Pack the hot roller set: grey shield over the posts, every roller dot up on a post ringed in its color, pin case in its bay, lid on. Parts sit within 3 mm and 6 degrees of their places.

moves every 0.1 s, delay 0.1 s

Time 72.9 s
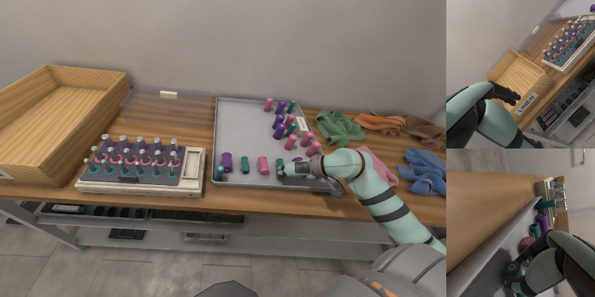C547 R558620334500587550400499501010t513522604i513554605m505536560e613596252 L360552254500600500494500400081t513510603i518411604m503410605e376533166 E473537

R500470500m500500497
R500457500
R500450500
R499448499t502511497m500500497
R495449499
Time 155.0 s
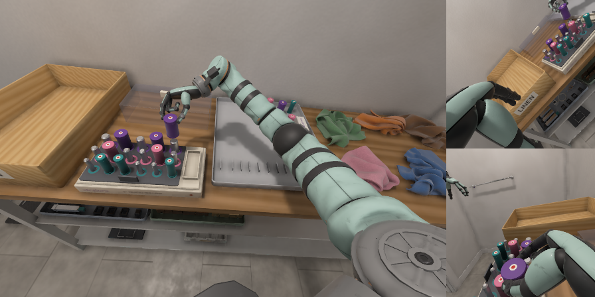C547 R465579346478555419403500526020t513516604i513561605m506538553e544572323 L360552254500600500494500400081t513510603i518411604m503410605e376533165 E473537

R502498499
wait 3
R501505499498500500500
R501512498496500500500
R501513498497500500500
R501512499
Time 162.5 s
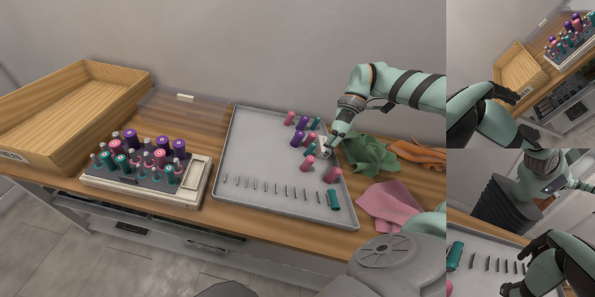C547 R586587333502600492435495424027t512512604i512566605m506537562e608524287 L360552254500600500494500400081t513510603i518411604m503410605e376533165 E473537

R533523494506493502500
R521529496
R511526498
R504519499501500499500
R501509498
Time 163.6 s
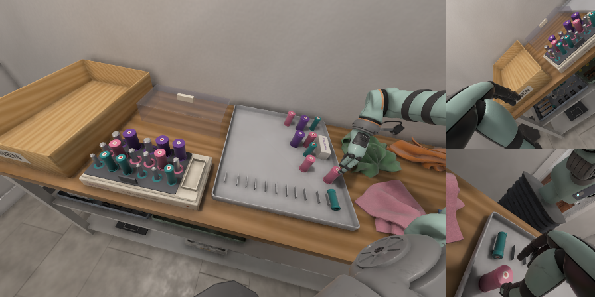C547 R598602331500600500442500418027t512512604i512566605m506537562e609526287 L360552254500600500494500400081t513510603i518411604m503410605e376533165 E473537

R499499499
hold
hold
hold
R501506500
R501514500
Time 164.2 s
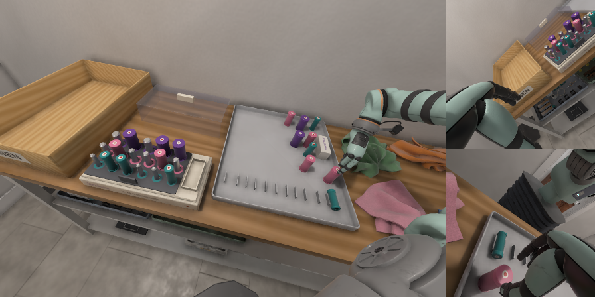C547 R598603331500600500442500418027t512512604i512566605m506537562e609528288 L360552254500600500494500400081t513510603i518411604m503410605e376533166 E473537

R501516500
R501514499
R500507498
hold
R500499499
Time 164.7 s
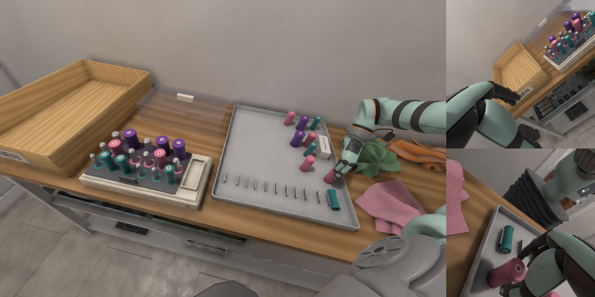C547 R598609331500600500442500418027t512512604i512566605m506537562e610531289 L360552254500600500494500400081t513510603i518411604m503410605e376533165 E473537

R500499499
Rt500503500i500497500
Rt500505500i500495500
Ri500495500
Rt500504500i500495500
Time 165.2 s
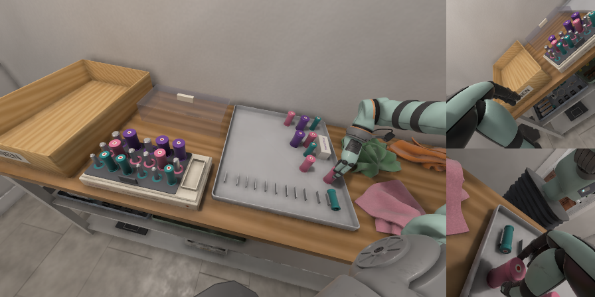C547 R598610331500600500442500418021t512516604i513562605m506537562e610532289 L360552254500600500494500400081t513510603i518411604m503410605e376533165 E473537

Rt500504500i500495500
Ri500495500
Rt500499500i500499500
Rt501503500i501495499
Rt501508499i501491498m500500497
Rt501512497i501489497
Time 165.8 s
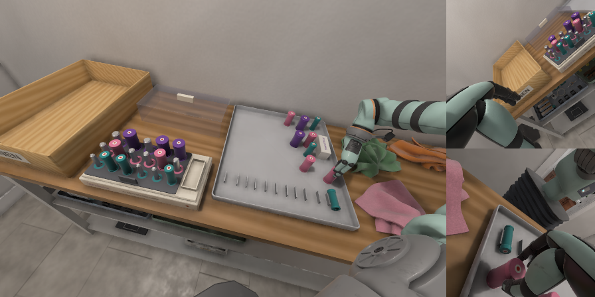C547 R598609331500600500442500418017t513518605i513558605m506537562e610532289 L360552254500600500494500400081t513510603i518411604m503410605e376533165 E473537

R500497499t501511498
R500488499t501512497i502489497m500500497
R500477499t500508499i501492499
R500464498t500505499i501495499m500500497
R499454498m500500497
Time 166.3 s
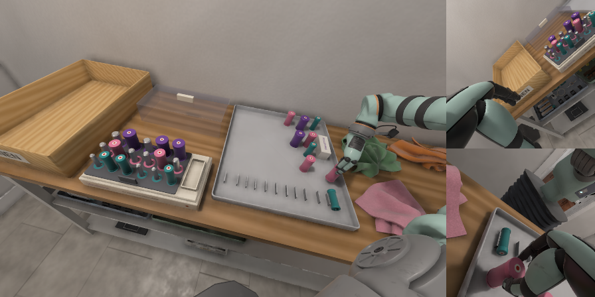C547 R598603331500600500442500418016t513519604i513558605m506537557e609525287 L360552254500600500494500400081t513510603i518411604m503410605e376533165 E473537

R492451499t500506499m500500498
R484453499t500507499i500493499
R472462499499499500500t501509498i501492498
R461472499499498500500i501491498m500500499
R454483499t501511498i502490498m500501498
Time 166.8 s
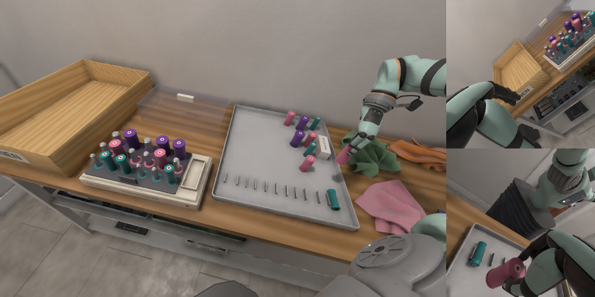C547 R589579331501600500443500418016t513519604i513557605m506537555e606516284 L360552254500600500494500400081t513510603i518411604m503410605e376533166 E473537

R451492498500499501500i502489497
R450497498500498501500
R449499499
R449500499500499502500t500512497e503552527
R449500499500499502500e493550531
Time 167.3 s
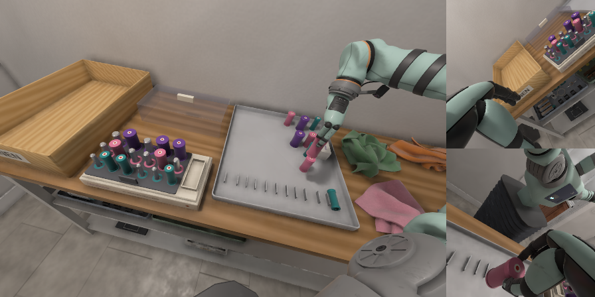C547 R561576331501600499446500416016t513519604i513557605m506538553e608533292 L360552254500600500494500400081t513510603i518411604m503410605e376533166 E473537

R448499499500498501500e483544535
R448499499
R448499499500499501500
R448500499500498501500t502511498
R448500499
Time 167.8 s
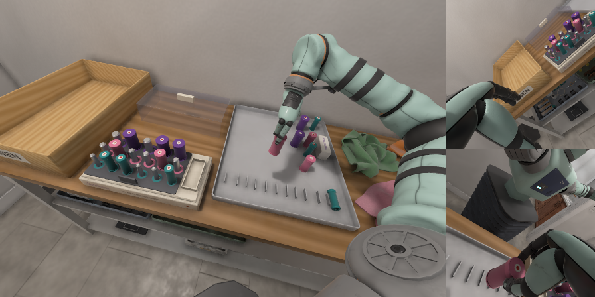C547 R533576331501600499448500414016t512519604i513557605m506538553e594551310 L360552254500600500494500400081t513510603i518411604m503410605e376533165 E473537

R448499499501499502500
R448499499501498502500
R448499498500498501500
R448499498500499501500
R448500499500499501500
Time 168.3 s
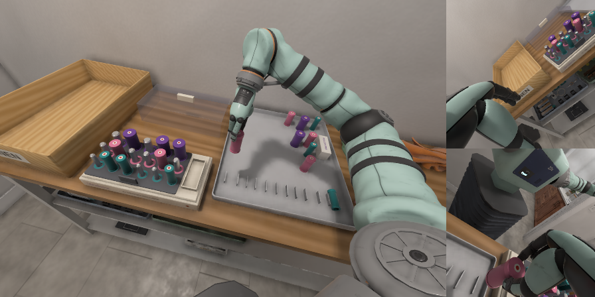C547 R505576331501600499451500413016t513519604i513557605m506538553e571557322 L360552254500600500494500400081t513510603i518411604m503410605e376533165 E473537

R449500499500498501500
R449499499
R448499498501499501500e449501504
R449500498501498501500
R449500499
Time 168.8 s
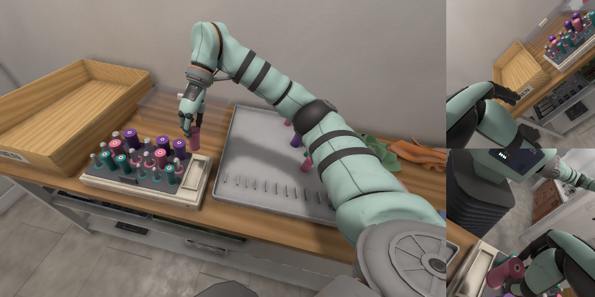C547 R477576331501600499454499411016t513519604i513557605m506538553e544557326 L360552254500600500494500400081t513510603i518411604m503410605e376533165 E473537

R449499499501499501500
R452499498501499501500
R457501498501499501500
R469505499501499501500
R483507499
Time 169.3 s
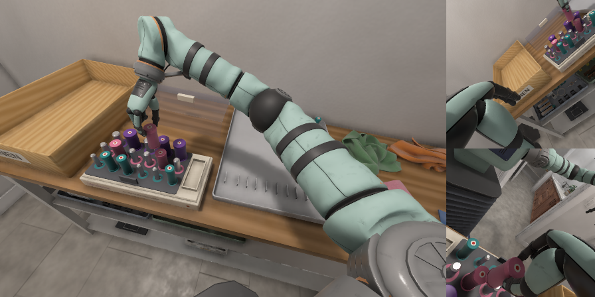C547 R451577331501600499456499410016t513519604i513557605m506538553e520551321 L360552254500600500494500400081t513510603i518411604m503410605e377533165 E473537

R494505499
R500501499501500501500t501510498i501491498
R501499499501500501500t501506499i500494499
Rt501505499i500495499m500499501
R501500499m500499502
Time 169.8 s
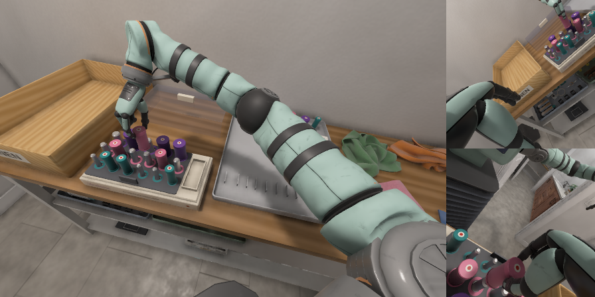C547 R448579331500600500457500410016t513519604i513558605m506538553e518551321 L360552254500600500494500400081t513510603i518411604m503410605e376533165 E473537

R501506499502500500500t500505499
R501512499503500500500m500500502
R501513499502500500500
R501512499
R501511499
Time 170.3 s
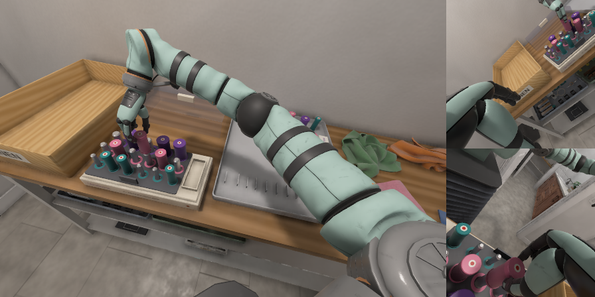C547 R447585331500600503457503410016t513519604i513558605m506537556e519555321 L360552254500600500494500400081t513510603i518411604m503410605e376533165 E473537

R501512499
R502517499
R502520499
R502518499
R501514499
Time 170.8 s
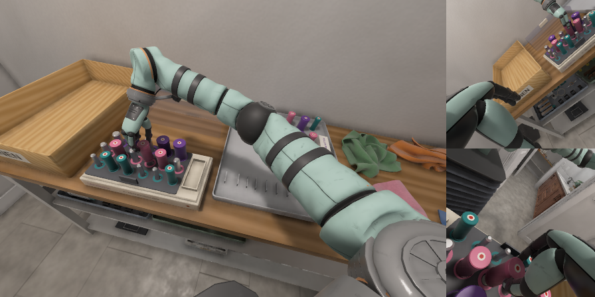C547 R447594331500600502457502410016t513519604i513558605m506537556e519560320 L360552254500600500494500400081t513510603i518411604m503410605e376533165 E473537

R501507499
R502501499
hold
hold
hold
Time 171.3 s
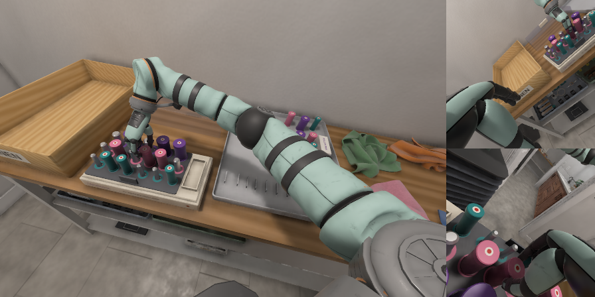C547 R447597331500600503457503410016t513519604i513558605m506537556e519561320 L360552254500600500494500400081t513510603i518411604m503410605e376533165 E473537

hold
R502498499
R503498499
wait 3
Rt499503500i500497500
R501499499t501500500i500499500
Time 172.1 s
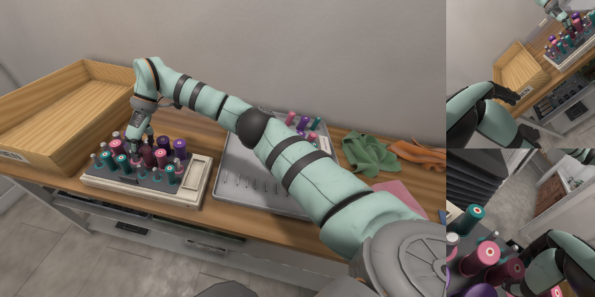C547 R448597331500600503457503410016t513518604i513558605m506537556e520562320 L360552254500600500494500400081t513510603i518411604m503410605e376533165 E473537

Rt500499500i500501500
R502496500t500498500i500502500
R502489499t500498500i500502500
R502482499t500497500i500503500
R508477498t500499500i500503500m500500501e502493502
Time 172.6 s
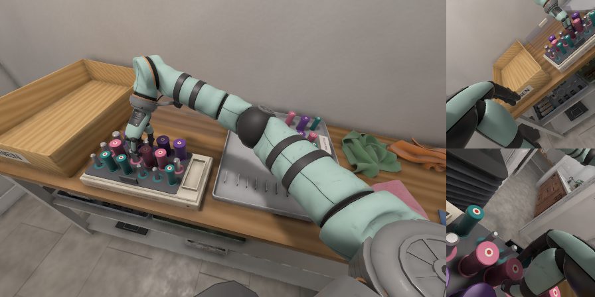C547 R448594331500600503457503410020t513516605i512560606m506537556e520559321 L360552254500600500494500400081t513510603i518411604m503410605e376533165 E473537

R516475498499502500500m500499504
R532483497496506498500m500500505
R547493496493511497500
R554497497492513496500m499500503
R555499497491513496500
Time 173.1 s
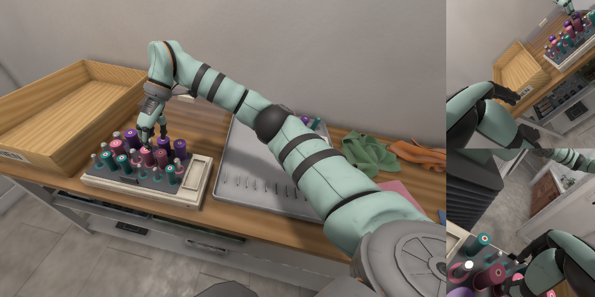C547 R464587329503600497446499416022t513515605i512563606m506537561e539564325 L360552254500600500494500400081t513510603i518411604m503410605e377533165 E473537

R555499496490513496500
R554499496491513496500
R554500496491514495500e548515490
R555500496490514495500
R555500496490513496500
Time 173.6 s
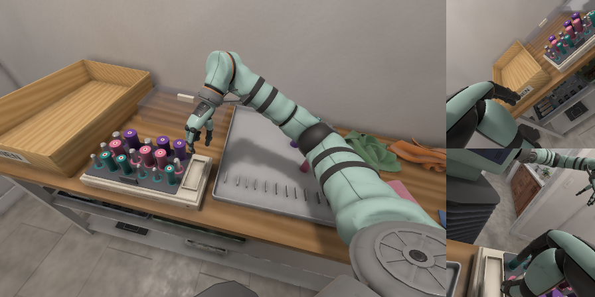C547 R493586327507598479426491434022t513515605i512563606m505536562e568572320 L360552254500600500494500400081t513510603i518411604m503410605e376533165 E473537

R555500496491513496500
R555500496491513496500
R555500496491513495500
R555499496491513495500e542495473
R555499496491513496500e539493471
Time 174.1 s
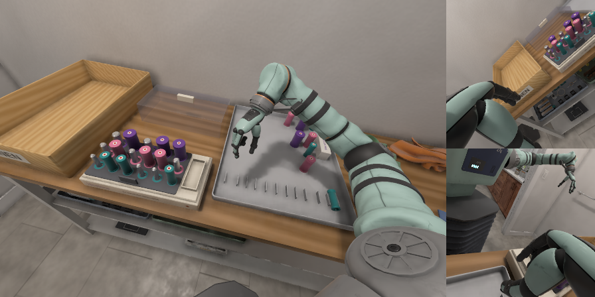C547 R523587325506592462411488456022t513515605i512563606m505536562e594572307 L360552254500600500494500400081t513510603i518411604m503410605e376533165 E473537

R555500496491513496500e537488470
R555500496491513495500e534484469
R555500496491513495500e530483469
R555499496491513496500e526482470
R555500496491513496500e522483471
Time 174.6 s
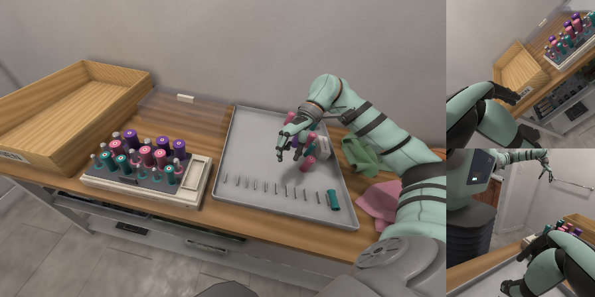C547 R552587322500585447402489483022t513515605i512563606m505536562e613564289 L360552254500600500494500400081t513510603i518411604m503410605e376533165 E473537

R554500496492513495500e518484473
R555499496492513495500
R555500495491512495500
R552506495491512495500
R546514496492511496500
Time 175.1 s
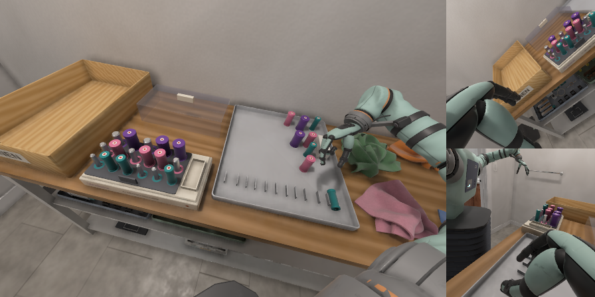C547 R582587320491576436401496510022t513515605i512563606m505536562e620556276 L360552254500600500494500400081t513510603i518411604m503410605e376533166 E473537

R535524497495507497500
R523532497
R512535498
R505534499
R501527499e497519503
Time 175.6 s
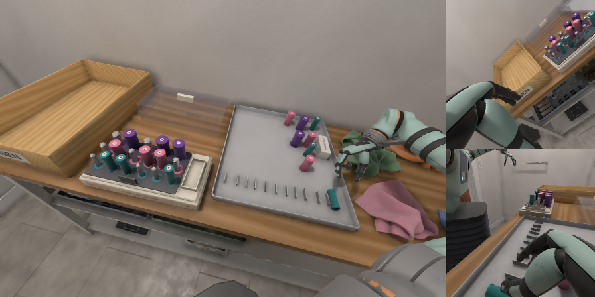C547 R595603319487572432402500519022t513515605i512563606m505536562e620559276 L360552254500600500494500400081t513510603i518411604m503410605e376533166 E473537

R500519499
R500510499
hold
hold
hold
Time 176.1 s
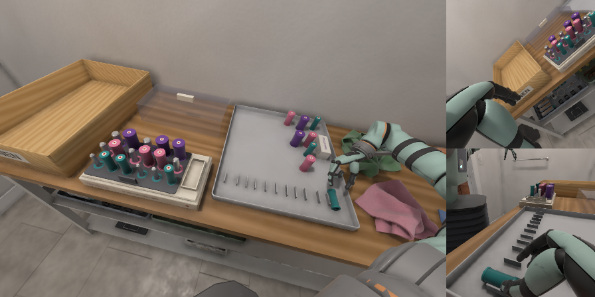C547 R595610319487572432402500518022t513515605i512563606m505536562e619563276 L360552254500600500494500400081t513510603i518411604m503410605e376533166 E473537

hold
hold
R500499499
R499499499
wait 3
R500505498
R500512498
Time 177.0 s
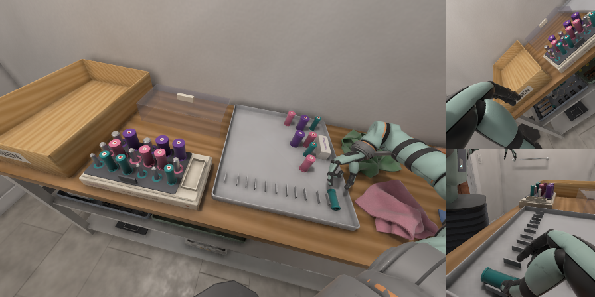C547 R595611319487572432402500518022t513515605i512563606m505536562e619564276 L360552254500600500494500400081t513510603i518411604m503410605e376533166 E473537

R500515498
R500515499500500501500
R500513499
R500510499
R500505499
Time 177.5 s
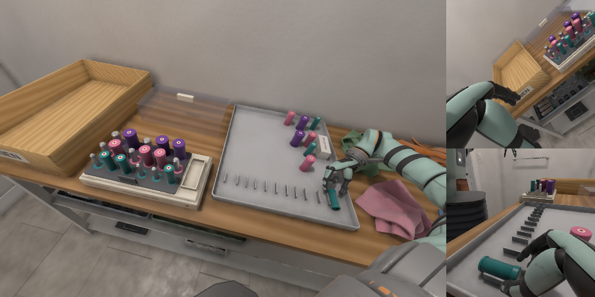C547 R595619318487572432402499518022t513515605i512563606m505536562e618569277 L360552254500600500494500400081t513510603i518411604m503410605e376533165 E473537

hold
hold
hold
Rt499505500i500493500
hold
Rt500505500i500493500
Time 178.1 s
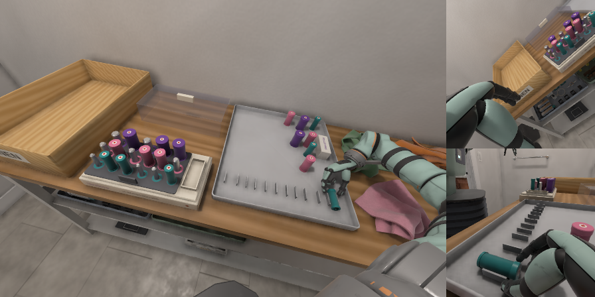C547 R595620318487572432402499518016t512519605i513559606m505536562e618569278 L360552254500600500494500400081t513510603i518411604m503410605e376533166 E473537

Rt500505500i500493500
Rt500504500i500498499
Rt500505500
Rt500503499i501493498
Rt501506498i502488498m500500498
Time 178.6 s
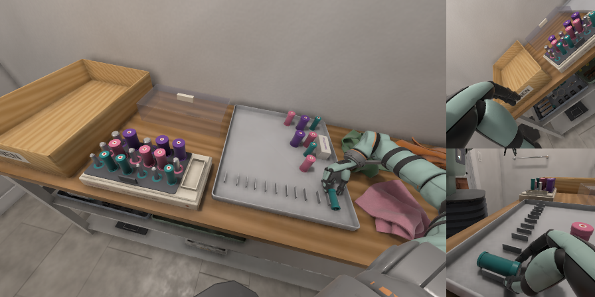C547 R595620319487572432402499518011t512522605i512556605m505537562e618569278 L360552254500600500494500400081t513510603i518411604m503410605e376533165 E473537

Rt501509497i502486497m500500497
Rt501506498i501491498
R500493498t501507499i501491498m500500497
R500482498t501505499i501494498
R501469498m500500497
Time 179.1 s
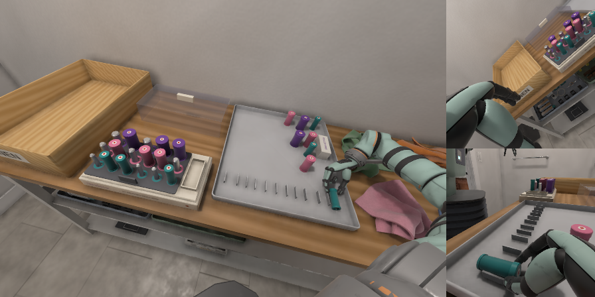C547 R595617318487572432402499519011t513521604i513554606m505537558e619567277 L360552254500600500494500400081t513510603i518411604m503410605e376533165 E473537

R501457499t501507499
R499449499t501508498i501493498e505474494
R498446499t501509498i501492498m500501498e504476496
R493447499t500510498i501490498
R484450499t501511497i502489497m500500498
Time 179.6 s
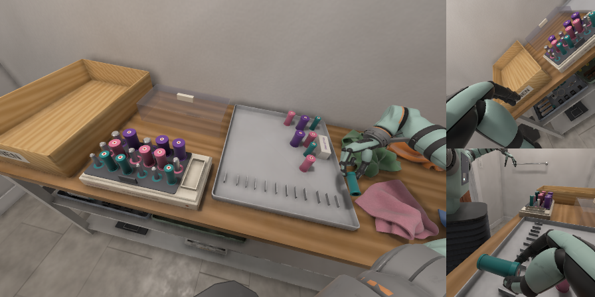C547 R594591319487573433402500519011t513522604i513554605m505537555e621554274 L360552254500600500494500400081t513510603i518411604m503410605e376533166 E473537

R473458499502498502500t501512497i502488497m500500498
R461469500508494505500
R453480500511492506500
R449489500512491507500
R447495500512491508500e491523516
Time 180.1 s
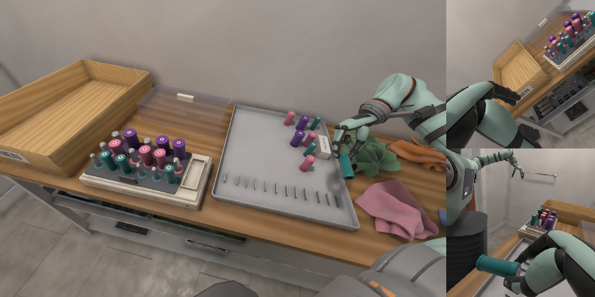C547 R572577319489581443401491506011t513522604i513554606m505537553e620557277 L360552254500600500494500400081t513510603i518411604m503410605e376533166 E473537

R447498500512492507500e489523518
R447498500512492507500
R447497500513492508500
R447498500513492508500
R448498500512492508500e479517526
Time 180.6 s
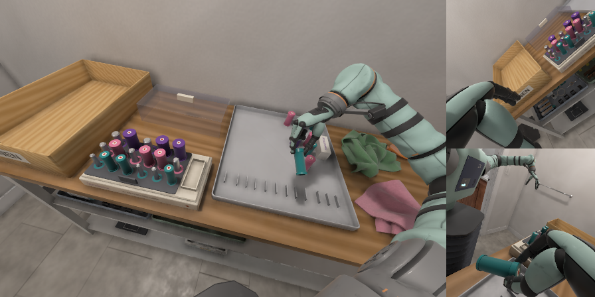C547 R543577321487591460403480486011t513522604i513554606m505537553e612565289 L360552254500600500494500400081t513510603i518411604m503410605e376533165 E473537

R447498500513492508500
R447499500513492508500
R447498500513492508500
R447498500513492508500
R447498499513491508500e462513527
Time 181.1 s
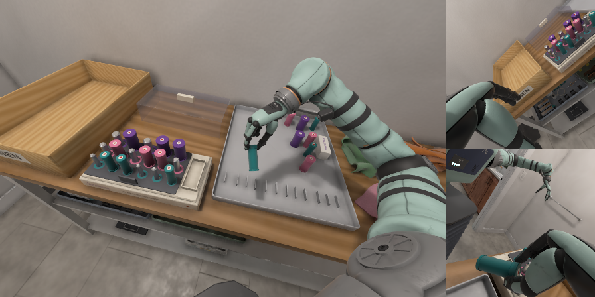C547 R514577322481596479410474464011t513522604i513554606m505537553e597571305 L360552254500600500494500400081t513510603i518411604m503410605e376533165 E473537

R447498500513491508500e459512526
R448498500513492507500e458509524
R448499500513492507500
R447498500513491508500
R447498500513491508500
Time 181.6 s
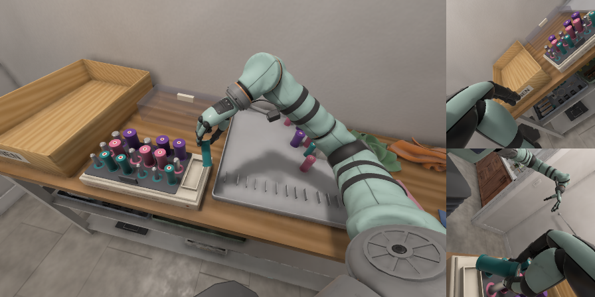C547 R485577323471596498421475444011t513522604i513554606m505537553e574575317 L360552254500600500494500400081t513510603i518411604m503410605e376533165 E473537

R448498500513492508500
R448499500513492507500
R448499500514491507500
R448498500514491507500
R448498499513492508500
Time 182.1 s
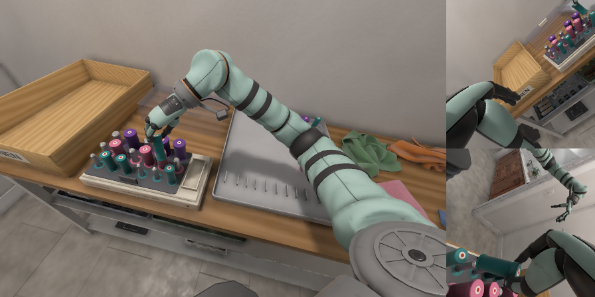C547 R455577324458590514435481426011t513522604i513554606m505537553e550573323 L360552254500600500494500400081t513510603i518411604m503410605e376533165 E473537

R449499499513492508500
R449499500514491507500
R449499500514491507500
R449499500513492507500
R452499501513492507500
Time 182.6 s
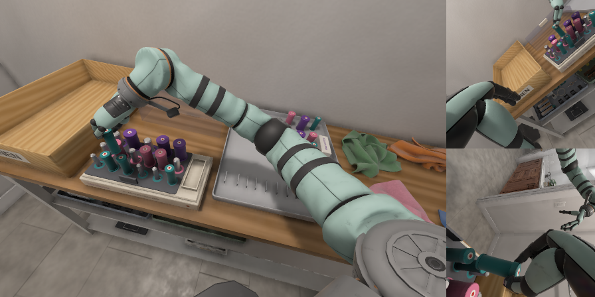C547 R426577325445579525450493413011t513522604i513554606m505537553e527568321 L360552254500600500494500400081t513510603i518411604m503410605e376533165 E473537

R461501500511494506500
R475504499507496503500
R488504499504498502500
hold
R500499499t502508498i501492497
